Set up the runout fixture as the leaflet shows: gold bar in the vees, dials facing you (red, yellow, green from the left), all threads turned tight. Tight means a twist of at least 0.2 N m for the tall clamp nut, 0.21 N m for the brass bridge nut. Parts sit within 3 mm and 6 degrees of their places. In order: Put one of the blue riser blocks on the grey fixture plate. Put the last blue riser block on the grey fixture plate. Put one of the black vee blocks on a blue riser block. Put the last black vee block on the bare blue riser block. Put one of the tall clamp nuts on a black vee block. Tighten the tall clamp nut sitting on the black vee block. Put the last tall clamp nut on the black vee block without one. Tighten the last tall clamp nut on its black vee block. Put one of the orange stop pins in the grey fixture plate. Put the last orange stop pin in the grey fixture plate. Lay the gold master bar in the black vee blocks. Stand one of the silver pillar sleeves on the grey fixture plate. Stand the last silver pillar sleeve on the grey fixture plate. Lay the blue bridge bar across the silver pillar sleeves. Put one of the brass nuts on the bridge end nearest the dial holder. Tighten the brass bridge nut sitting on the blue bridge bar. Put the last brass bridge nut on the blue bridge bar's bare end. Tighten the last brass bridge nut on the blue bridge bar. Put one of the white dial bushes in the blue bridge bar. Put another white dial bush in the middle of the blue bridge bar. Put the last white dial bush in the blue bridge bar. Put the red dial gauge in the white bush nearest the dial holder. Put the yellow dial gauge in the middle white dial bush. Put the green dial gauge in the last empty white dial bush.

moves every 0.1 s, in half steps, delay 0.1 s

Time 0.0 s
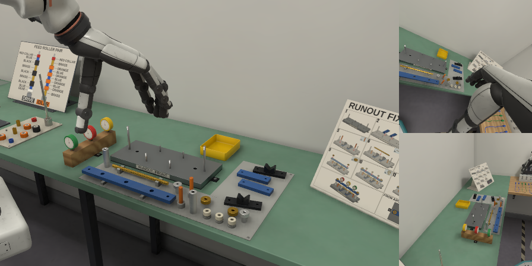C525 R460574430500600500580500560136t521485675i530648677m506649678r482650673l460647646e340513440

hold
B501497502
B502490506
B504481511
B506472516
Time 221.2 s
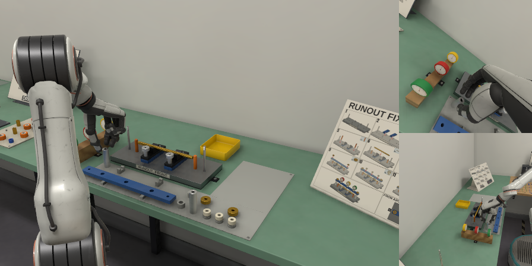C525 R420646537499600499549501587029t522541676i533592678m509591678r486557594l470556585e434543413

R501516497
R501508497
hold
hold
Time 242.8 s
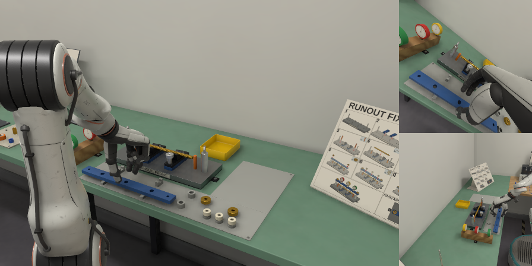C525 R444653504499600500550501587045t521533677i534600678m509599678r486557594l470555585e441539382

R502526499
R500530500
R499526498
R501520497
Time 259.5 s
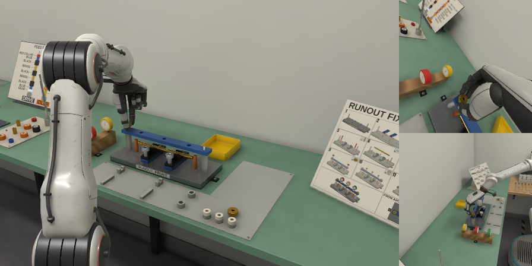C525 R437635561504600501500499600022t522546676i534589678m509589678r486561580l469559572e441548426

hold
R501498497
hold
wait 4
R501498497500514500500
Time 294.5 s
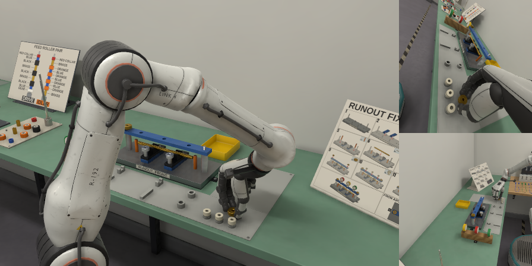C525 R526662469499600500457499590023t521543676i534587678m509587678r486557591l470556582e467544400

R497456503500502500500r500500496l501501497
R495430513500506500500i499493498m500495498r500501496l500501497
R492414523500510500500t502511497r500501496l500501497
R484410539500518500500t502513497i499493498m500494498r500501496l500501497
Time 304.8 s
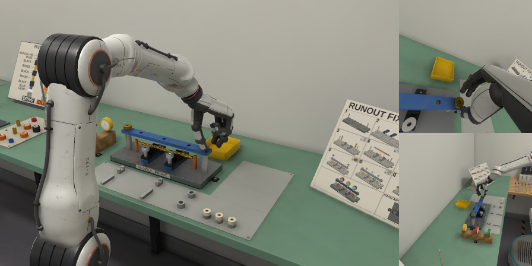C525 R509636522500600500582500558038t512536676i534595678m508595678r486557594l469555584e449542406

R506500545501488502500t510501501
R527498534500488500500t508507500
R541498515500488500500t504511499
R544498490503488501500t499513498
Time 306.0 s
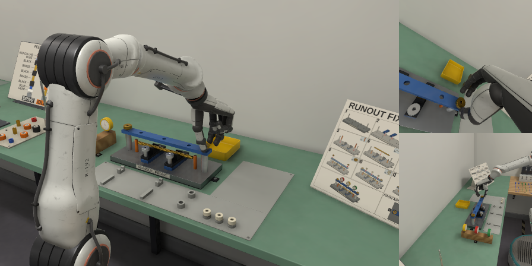C525 R508636523500600500564501577038t512536676i534595678m508595678r486557594l469555584e449541405

R506498545500488500500t509503500
R527500532500488500500t506509499
R541498515503488501500t501512498
R544498492503488501500t496513498
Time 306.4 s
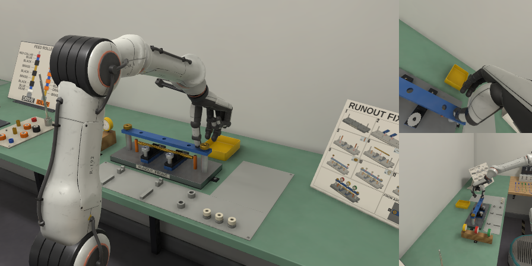C525 R508636532499600499556501583043t528531678i534595678m508595678r486557594l469555584e452543411

R537498469502486499500t491509499
R517498454502486499500t489502500
R491502449500486500500t489494501
R467502462500486500500t492488502
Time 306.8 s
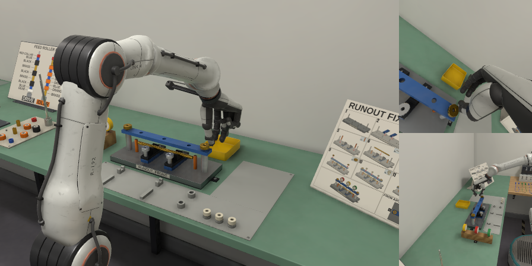C525 R514636527499600500549500587023t522551674i534595678m508595678r486557594l469555584e454543410

R451502482500488500500t496487503
R457502490498492501500t502489503
R473504488t506494502
R492502486t505498500
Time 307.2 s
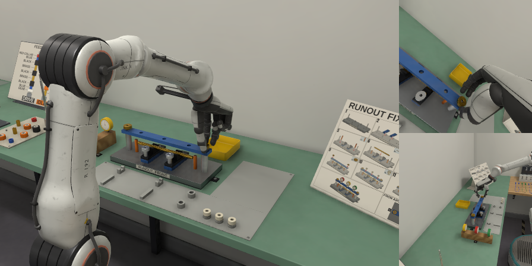C525 R506636523500600500542500591038t516536677i534595678m508595678r486557594l469555584e450541404

R498502490t504502500
hold
Rt501503500
hold
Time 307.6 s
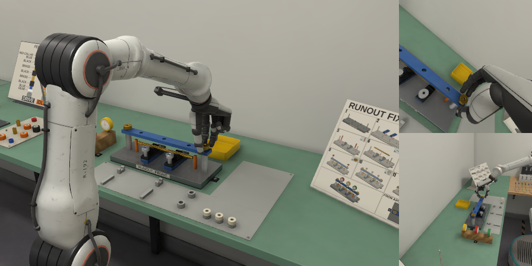C525 R506637521499600499542501591037t521537677i534595678m508595678r486557594l469555584e450541403

hold
hold
R499496498
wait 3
R491496525
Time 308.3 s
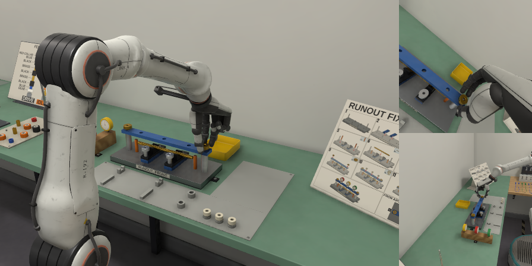C525 R506637521499600499542501591036t521538677i534595678m508595678r486557594l469555584e449541403

R487496551
R499500555
R520498546t501506499
R540498527t498508498
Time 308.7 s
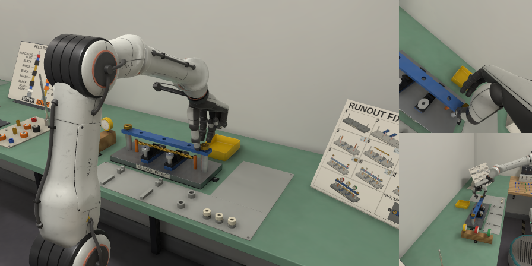C525 R504637529499600499542502591042t523531678i534595678m508595678r486557594l469555584e452542409

R549498503t496508498
R544498477t491505498
R531500456t491500500
R505500450t495496501
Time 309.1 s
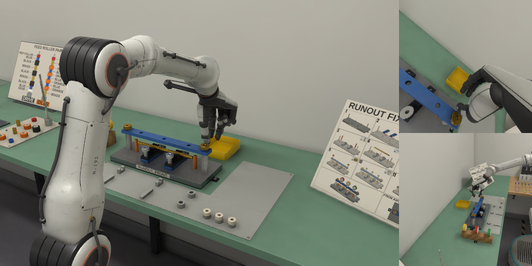C525 R511636533499600499542501591031t525543676i534595678m508595678r486557594l469555584e455544413

R481500456t498494501
R464500472t501494501
R454500494t504494502
R456500519t506497501
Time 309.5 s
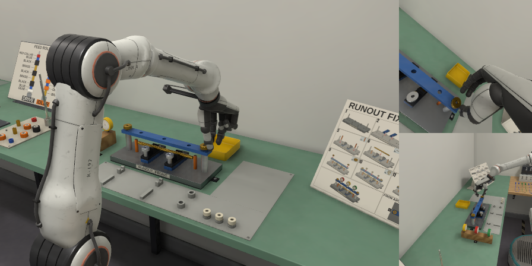C525 R510636524499600500542500591035t515539676i534595678m508595678r486557594l469555584e452542406

R469500535t508501501
R495498544t507505500
R518498542t504508499
R537498526t500509498
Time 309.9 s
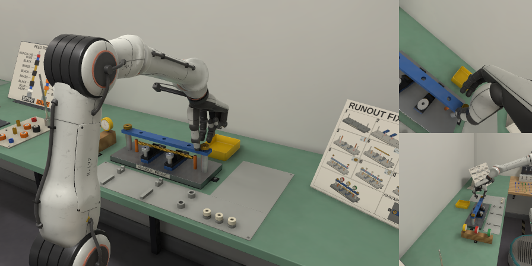C525 R504637530499600499542501591043t524531678i534595678m508595678r486557594l469555584e452542409

R549498503t497508498
R545498479t493505499
R535498459t489502500
R509500449t488496501
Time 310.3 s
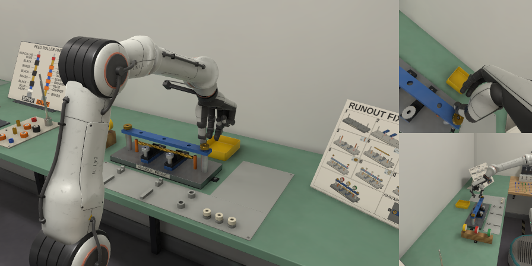C525 R512636532499600499542501591029t530545675i534595678m508595678r486557594l469555584e455544413

R482500453t493490502
R461500469t497489502
R453500485t502491502
R467502490t505495501
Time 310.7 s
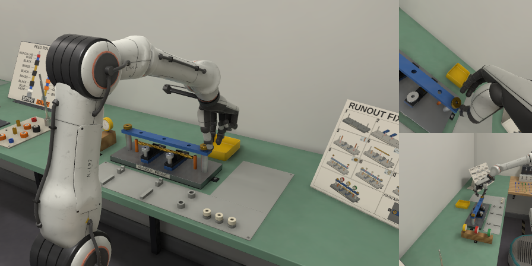C525 R510636523499600500542500591034t514539676i534595678m508595678r486557594l469555584e452542405

R486500487t506499500
R497500488t503501500
R500498496501500502500t502503500
hold
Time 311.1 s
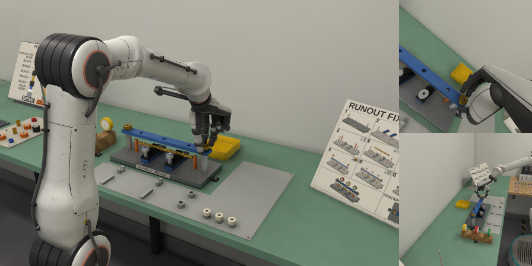C525 R506637521500600500542501591038t520535677i534595678m508595678r486557594l469555584e449541403

hold
Rt501503500i500496500m501497500
Rt501506500i500494500m501495500
Ri500494500m500495500
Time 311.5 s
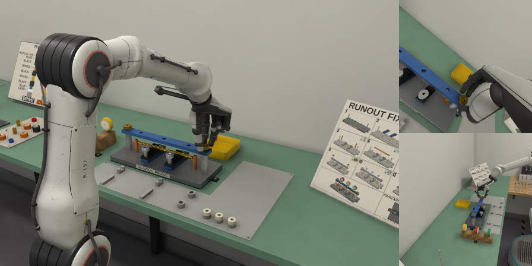C525 R506637522499600500542501591032t521540677i534592678m509594678r486557594l469555584e450541403

Rt500505500i500494500m500494500
Rt500500499i500494500m500494500
Rt500502499i499498499m500499499
Rt501516496i498493497m499494497r500500498l501500499
Rt503530491i497487495m499488494r500500496l501501496
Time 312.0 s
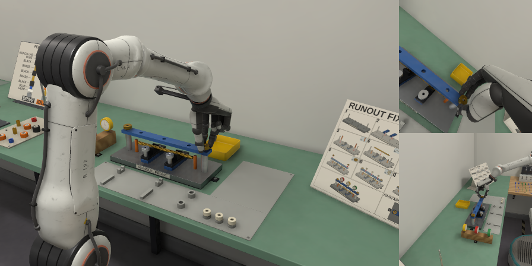C525 R506637522499600500542501591025t521542677i534587679m509588679r486557594l469555584e450541403

R500498496500502500500t504538486i497482494m499483493r500500496
R501498497500512500500r500500496l501501496
R501498497500524500500i497481493m499483492r500500496l501501497
R499498498500530500500r500500496l501501497
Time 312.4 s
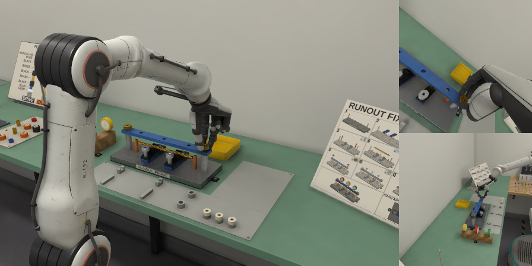C525 R505637521498600500545501589020t522546676i534586678m508588678r486557589l470556580e449541403

R499498498499530498500r500501496l500501497
R501498497499530498500r500501496l500501497
R501498497499530498500
R501498497500528500500t508535487m500483493r499501497l500501497
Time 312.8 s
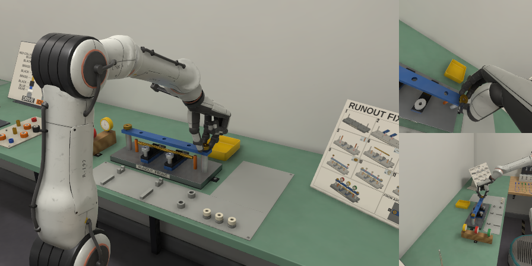C525 R505637521499600500565501576019t518546676i535586678m508588677r486558584l470558576e448541403

R501498497498530501500
R501498497497530499500t511535487r499502498
R501496497499530498500
R501496497500530500500
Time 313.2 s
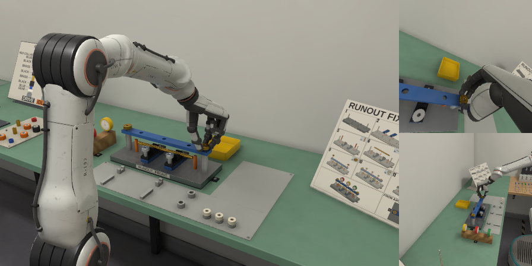C525 R505637521499600500580501560019t516546676i535585678m508588678r486559581l469559573e448541405

R501498497498530501500t513535487r500502499
R501498497498524501500
R499498498500514500500
R499498498500510500500t514535486i495482493
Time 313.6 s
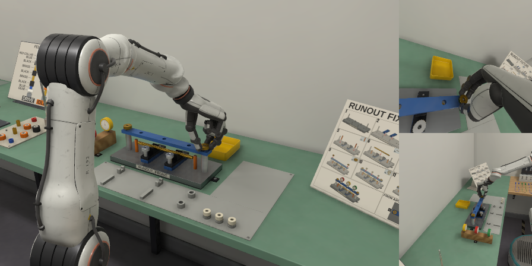C525 R505637521499600500590501544018t516547676i535585678m508587678r486560580l469559573e448542408

R500498500497510499500
R500498500498512501500t516535486
R499496498500512500500
R499498498500512500500
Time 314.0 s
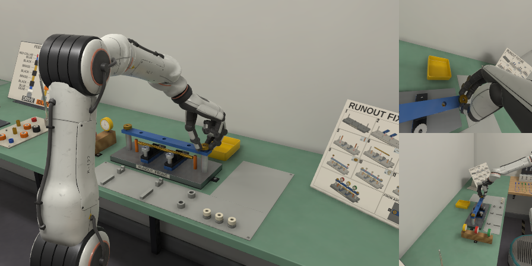C525 R505637521500600500593500537018t516547676i535585678m508587677r486561580l469559573e448542410

R500498500500512500500
R500498500498512501500t517535486i494480492
R500498500498510501500
R499498498500512500500
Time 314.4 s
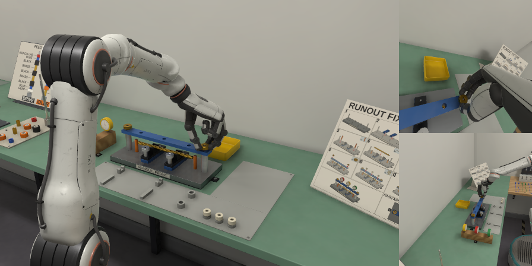C525 R505637521500600500596500529018t516547676i535586678m508587677r486561580l469559573e448543411

R499498498500500500500
Rt518536486
hold
hold
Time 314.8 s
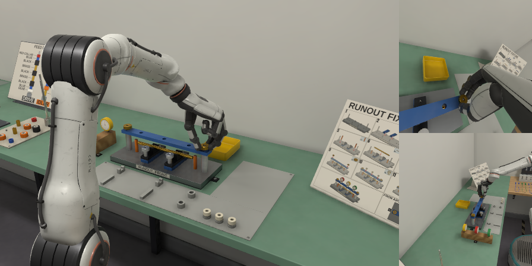C525 R505637521500600500596500528019t519546676i534586678m508587677r486561580l469559573e448543412

hold
Rt513531489i496482494m500487494
Rt506513497i498492498m500494498
Rt500499500i500501500m500501500
Rt500499500
Rt501499500i500502500m500502500
Rt501499500i500502500m500502500
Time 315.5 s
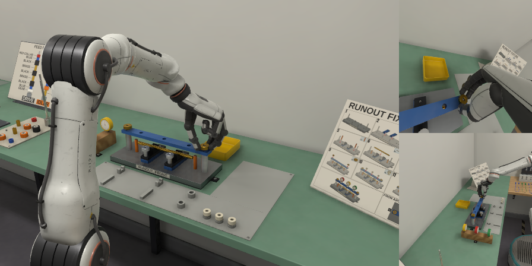C525 R505637522500600500596500528024t518543677i534589678m508589678r486561580l469559573e448543412

Rt501496500i500504500m500504500r500500501l500500501
Rt502493500i499506500m501506500r500498506l500498505
Rt502495500i499504500r500498505l500498504
Rt501499500m501502500r500496506l501498508
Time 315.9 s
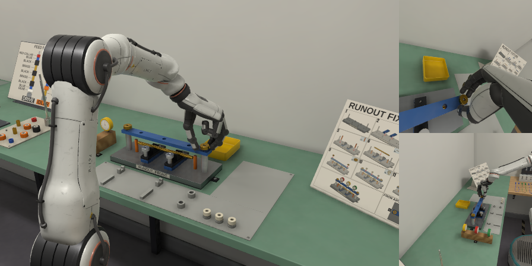C525 R505637522500600500596500527035t520538677i534594678m508594678r486559584l469558576e448543412

R501496497t501503500i500497500m501498500r500498509l501498508
R502480490500496500500t501504500i500498500m500499500l501499506
R505460481500492500500t501510498i500495499m500496499r500501502l501500500
R512458456500484500500t500501500i500499500m500499500r500500501l501500501
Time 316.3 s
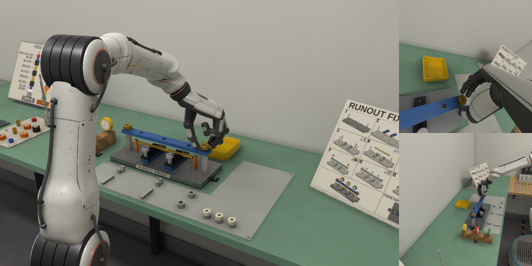C525 R506634521500600500596500529031t521541676i534593678m509594678r486557593l470555584e448543411

R519472427500472500500t500505499i500496499m500497499r500500499l500500499
R523484412501466502500t499497501i500501500m500500501r500500502l500500501
R524492409501464502500m500499500r500500501
R524496409500464500500
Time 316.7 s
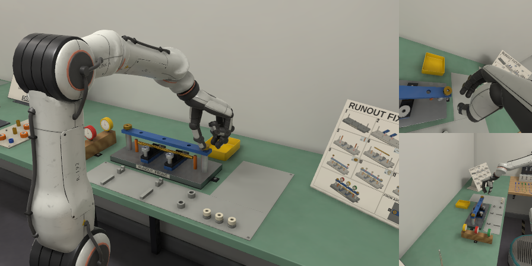C525 R510629505499600500587501549026t521544676i534590678m509592678r486557593l470556584e444539395

R523498412500466500500
R520500420500470500500t500499500
R520502424500472500500
R518504429500472500500
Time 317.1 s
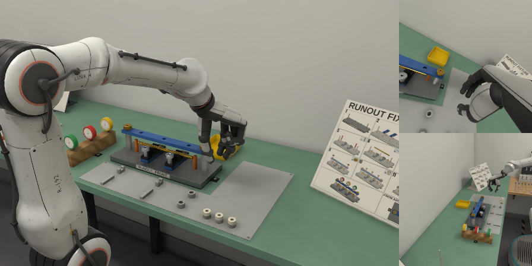C525 R515629487499600500571500570029t521542677i534591678m509591678r486557594l470556584e436539381

R519512433498472501500
R519518433498474501500
R518524434498474501500
R517534432498472501500
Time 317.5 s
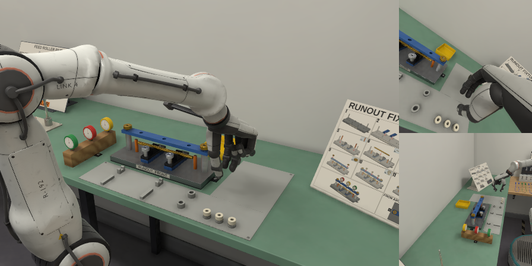C525 R519631474499600500557500582029t521541677i534591678m509591678r486557594l470556584e430540377

R519544433498472501500
R517556443498478501500
R513566453498482501500
R507560471498488501500
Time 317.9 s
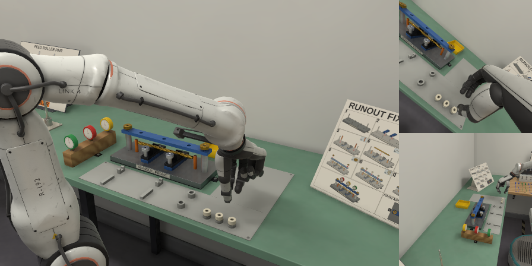C525 R523643459499600501539500592029t521541677i534591678m509591678r486557594l470556584e430540381

R505546485
R499528494499498498500
R499508498
hold
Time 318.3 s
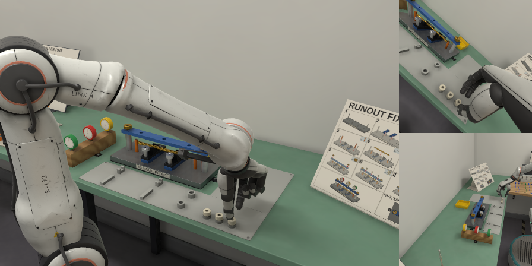C525 R523651456499600500535500594029t521541677i534591678m509591678r486557594l470556584e435539384

hold
R500514500498500501500
R500528500
R500532500
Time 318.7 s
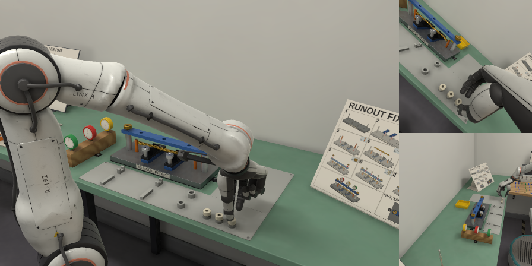C525 R524653456499600500535501594029t521541677i534591678m509591678r486557594l470556584e435539384

R499526498
R499520498
R500514500
R500508500
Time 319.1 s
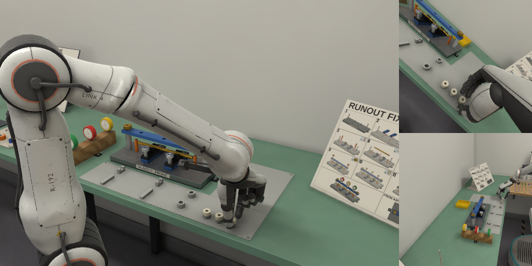C525 R524659456499600499535501594029t521541677i534591678m509591678r486557594l470556584e439539386

hold
hold
Rt500503500i500498500m500498500
Rt500505500i500496500m500496500
Rm500496500
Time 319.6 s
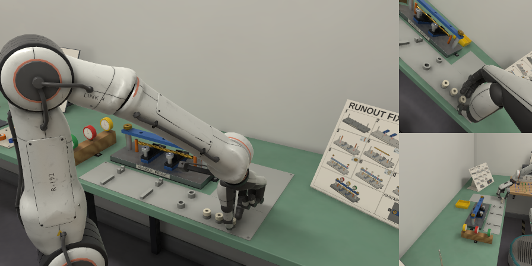C525 R524660456499600500535501594026t521543677i534590678m509590678r486557594l470556584e440539386

Rt500504500i500496500m500496500
Rt500504500i500496500m500496500
Rt500504500i500496500m500496500
Rt500504500i500496500m500496500
